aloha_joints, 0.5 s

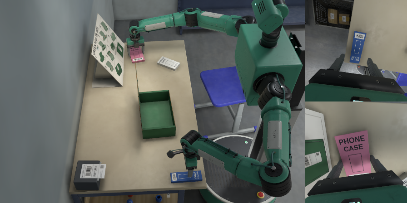R joints 65 50 -71 51 -102 79 -103, 686 -569 17, 1 0 -100, -98 -22 -1, 85. L joints 104 76 -122 124 83 -73 50, 436 384 104, 0 -1 -100, 4 -100 1, 73. Torso joints 685. Base. Camera 593 1193 1441, 0 -68 -74, -100 3 -3
[1.819, 1.332, -2.125, 2.166, 1.441, -1.272, 0.877, 0.66, 1.133, 0.881, -1.234, 0.898, -1.776, 1.380, -1.799, 0.77, 0.685, 0.000, 0.000, 0.000]

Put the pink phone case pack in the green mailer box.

[1.819, 1.333, -2.125, 2.167, 1.441, -1.272, 0.877, 0.66, 1.163, 0.911, -1.230, 0.953, -1.779, 1.418, -1.774, 0.73, 0.685, 0.000, 0.000, 0.000]
